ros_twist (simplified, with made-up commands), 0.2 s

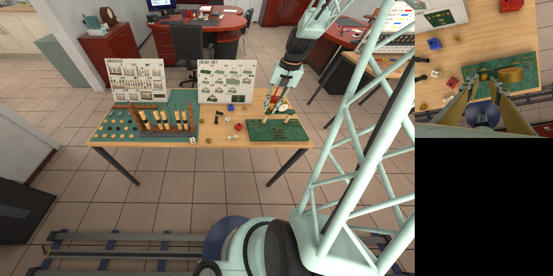R 698 -151 920, 0 0 -100, -32 -95 0, 32. Base. Camera 55 211 1447, 62 1 -79, 1 -100 0

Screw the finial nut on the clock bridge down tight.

twist: {linear: {x: 0.001, y: 0.000, z: -0.013}, angular: {x: 0.00, y: 0.00, z: 0.00}}
gripper: {position: 0.032}
cmd_vel: {linear: {x: 0.000, y: 0.000}, angular: {z: 0.00}}
